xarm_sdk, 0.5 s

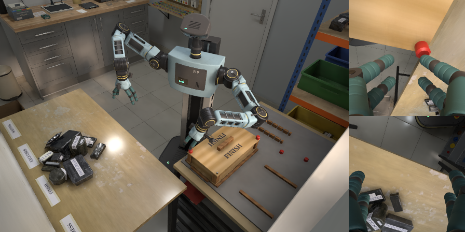R 362 -305 1006, 0 0 -100, 0 100 0, 112, tips 19 -66 131, 19 66 131, -19 66 131, -19 -66 131. L 463 150 936, -2 -33 -94, 99 -13 3, 34, tips 18 25 131, 19 -25 131, -19 -25 131, -19 25 131. Base. Camera 1281 399 1850, -70 -29 -65, -41 91 3
right.set_servo_cartesian([361.9, -305.2, 1006.2, 179.9, 0.0, -180.0])
right.set_gripper_position(850)
right.move_thumb(18.6, -65.8, 131.2)
right.move_index(18.6, 65.7, 131.2)
right.move_middle(-18.6, 65.7, 131.2)
right.move_ring(-18.6, -65.7, 131.2)
left.set_servo_cartesian([462.8, 149.9, 935.5, 178.5, 19.0, 81.8])
left.set_gripper_position(259)
left.move_thumb(18.4, 25.1, 131.2)
left.move_index(18.6, -25.1, 130.8)
left.move_middle(-18.6, -24.8, 131.2)
left.move_ring(-18.6, 25.0, 131.1)
base.move(0.0, 0.0, 0.0)

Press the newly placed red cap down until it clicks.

right.set_servo_cartesian([364.2, -304.2, 1006.1, 179.9, -0.1, -180.0])
left.set_servo_cartesian([460.7, 157.4, 966.8, 180.8, 19.9, 83.0])
left.set_gripper_position(255)
left.move_thumb(19.3, 25.1, 132.7)
left.move_index(18.6, -24.8, 130.8)
left.move_middle(-18.6, -24.5, 131.1)
left.move_ring(-18.6, 24.8, 131.1)
